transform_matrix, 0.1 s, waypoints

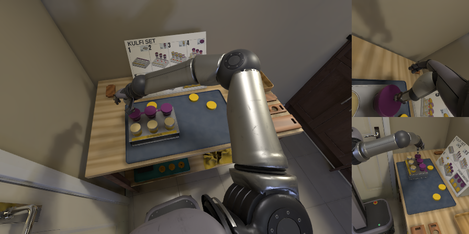R 573 51 931, 10 9 -99, 73 67 13, 69, tips 13 -1 104, 20 81 105, 5 81 105, -9 34 55. Base. Head -19 55. Camera 121 -25 1423, 54 -19 -82, -33 -94 0
matrix: -0.676 0.730 0.097 0.573 0.737 0.670 0.090 0.051 0.001 0.132 -0.991 0.931; gripper: 0.069; thumb: 0.013 -0.001 0.104; index: 0.020 0.081 0.105; middle: 0.005 0.081 0.105; ring: -0.009 0.034 0.055
base: 0.000 0.000 0.000
head: -0.340 0.963

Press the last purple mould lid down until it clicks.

matrix: -0.676 0.730 0.097 0.573 0.737 0.671 0.084 0.051 -0.004 0.128 -0.992 0.936; thumb: 0.015 -0.001 0.105; middle: 0.005 0.082 0.105; ring: -0.009 0.034 0.054
head: -0.338 0.962
